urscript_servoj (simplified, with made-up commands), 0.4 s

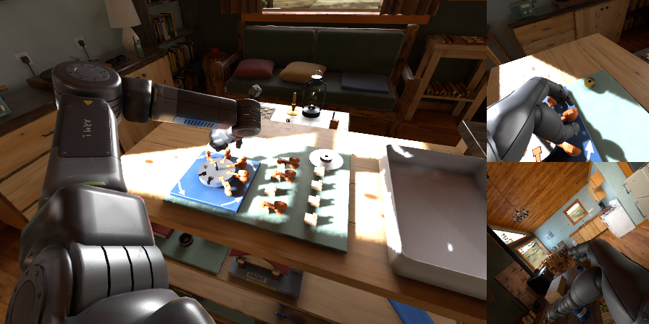R joints 30 132 24 130 -118 77 -21, 362 -353 601, 100 3 -9, 5 -97 23, 96, tips 15 -12 123, 21 106 124, 4 106 125, -13 107 122, -28 104 102. L joints -46 109 32 104 55 -87 158, 440 565 100, 42 19 -89, 41 -91 0, 31, tips 15 -23 124, 23 -70 126, 7 -70 126, -10 -41 61, -21 -40 55. Torso joints 274. Base. Head 49 38. Camera 74 66 534, 49 59 -64, 75 -66 -4
right: servoj([0.5186, 2.3098, 0.4107, 2.2698, -2.0591, 1.3490, -0.3596])
right: rq_move(0)
right: set_thumb([0.015, -0.012, 0.123])
right: set_index([0.021, 0.106, 0.124])
right: set_middle([0.004, 0.106, 0.125])
right: set_ring([-0.013, 0.107, 0.122])
right: set_little([-0.028, 0.104, 0.102])
left: servoj([-0.8102, 1.8976, 0.5577, 1.8178, 0.9669, -1.5136, 2.7571])
left: rq_move(171)
left: set_thumb([0.015, -0.023, 0.124])
left: set_index([0.023, -0.070, 0.126])
left: set_middle([0.007, -0.070, 0.126])
left: set_ring([-0.010, -0.041, 0.061])
left: set_little([-0.021, -0.040, 0.055])
set_torso([0.274])
set_base([0.000, 0.000, 0.0000])
set_head([0.8486, 0.6570])

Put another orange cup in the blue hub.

right: servoj([0.5196, 2.3099, 0.4109, 2.2684, -2.0578, 1.3485, -0.3616])
left: servoj([-0.7926, 2.0205, 0.6104, 1.7757, 1.1658, -1.4353, 2.1652])
left: rq_move(169)
left: set_middle([0.006, -0.071, 0.126])
left: set_ring([-0.010, -0.041, 0.065])
left: set_little([-0.021, -0.040, 0.058])
set_head([0.8469, 0.6566])
